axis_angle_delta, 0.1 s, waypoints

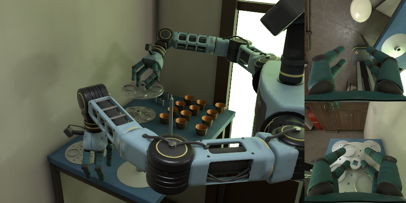R 534 -334 267, 29 76 -58, 94 -35 1, 42, tips 19 -29 131, 19 29 131, -19 21 133, -19 -20 133. L 553 149 202, 0 0 -100, 0 -100 0, 49, tips 19 33 131, 19 -32 131, -19 -32 131, -19 32 131. Base. Camera 247 927 825, 17 -88 -45, -98 -19 0

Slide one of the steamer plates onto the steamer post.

right position: -9.2 2.3 1.9; rotation: 0.01 0.01 1.00 25.9; gripper: 4.2; thumb: 0.0 0.0 0.0; index: 0.0 0.0 0.0; middle: 0.0 -1.4 -0.4; ring: 0.0 1.4 -0.4
left position: 0.0 0.1 0.0; rotation: -0.54 -0.84 0.00 0.1; thumb: 0.0 -0.1 0.0; index: 0.0 0.0 0.0; middle: 0.0 0.0 0.0; ring: 0.0 0.0 0.0
base: 0.0 0.0 0.0
